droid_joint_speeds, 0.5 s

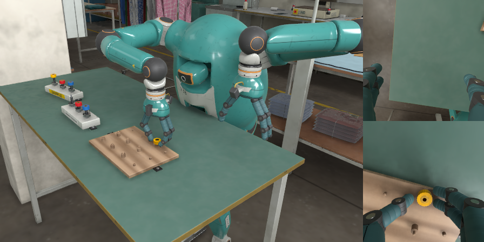R joints 111 22 -79 84 92 -85 -16, 441 99 29, -1 0 -100, -20 98 0, 30, tips 0 -24 145, 12 23 146, -12 23 147. L joints 86 110 -56 128 -70 87 -48, 352 361 139, 0 0 -100, 0 -100 0, 126, tips 0 75 145, 12 -74 147, -12 -74 147. Torso joints 428. Camera 1068 763 531, -67 -60 -43, -67 74 2

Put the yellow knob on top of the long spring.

[0.00, 0.00, 0.00, 0.00, 0.00, 0.00, 0.00, 0.87, 0.000, 0.014, 0.000, 0.000, -0.014, 0.000, 0.000, -0.017, 0.000, 0.00, 0.00, 0.00, 0.00, 0.00, 0.00, 0.00, 0.00, 0.000, 0.000, 0.000, 0.000, 0.000, 0.000, 0.000, 0.000, 0.000, 0.000]
